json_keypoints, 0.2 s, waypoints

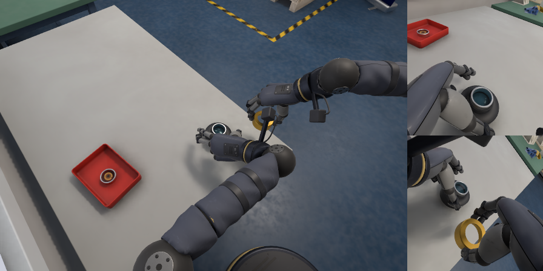R 559 -181 944, 0 0 -100, 85 53 0, 53, tips 15 13 125, 23 80 125, 6 80 125, -11 43 56, -22 42 51. L 614 -62 903, 62 -39 -68, -54 -84 0, 96, tips 15 12 123, 24 -106 124, 6 -106 125, -10 -40 66, -21 -39 59. Camera 376 189 1458, 40 -32 -86, -59 -81 3
{"right": {"points": [558.6, -180.3, 1064.0, 528.1, -200.2, 944.0, 589.6, -161.5, 944.0], "thumb": [14.9, 12.7, 124.6], "index": [23.3, 80.2, 125.2], "middle": [6.1, 80.4, 125.4], "ring": [-10.5, 43.3, 56.0], "little": [-22.0, 41.5, 51.1]}, "left": {"points": [540.5, -15.1, 985.0, 583.2, -111.1, 903.0, 645.7, -13.5, 903.3], "thumb": [14.7, 11.8, 122.7], "index": [24.0, -106.0, 124.2], "middle": [6.3, -106.3, 125.4], "ring": [-9.9, -40.0, 65.9], "little": [-21.1, -39.1, 59.3]}}

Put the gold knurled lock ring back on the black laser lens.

{"right": {"points": [558.5, -180.4, 1064.0, 534.3, -196.2, 944.0, 583.1, -165.3, 944.0], "thumb": [16.2, 31.2, 121.8], "index": [22.1, 72.2, 124.3], "middle": [6.3, 71.9, 123.8], "ring": [-10.3, 43.2, 56.0], "little": [-21.6, 41.5, 51.2]}, "left": {"points": [531.4, -13.3, 974.7, 583.4, -111.7, 901.4, 642.6, -12.0, 901.2], "thumb": [14.7, 11.9, 122.7], "index": [24.0, -105.9, 123.7], "middle": [6.3, -106.7, 125.2], "ring": [-10.0, -40.0, 65.9], "little": [-21.1, -39.1, 59.9]}}
